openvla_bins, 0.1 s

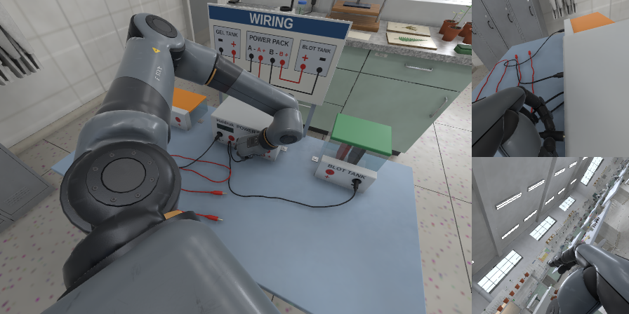R 375 -144 126, 8 -82 56, 99 -1 -16, 96, tips 17 -13 122, 29 106 123, 6 107 125, -18 107 121. L 45 -12 713, 7 40 91, 100 -1 -8, 1, tips 16 -33 107, 25 -56 109, 6 -45 63, -14 -43 56. Base. Head 49 49. Camera 568, 0 -66 -75

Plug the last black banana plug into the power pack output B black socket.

128 128 128 128 128 128 255 128 128 128 128 128 128 128 128 128 128 128 128 128 128 128 128 128 128 1 128 128 128 128 128 128 128 128 128 128 128 128 128 128 128 128 128
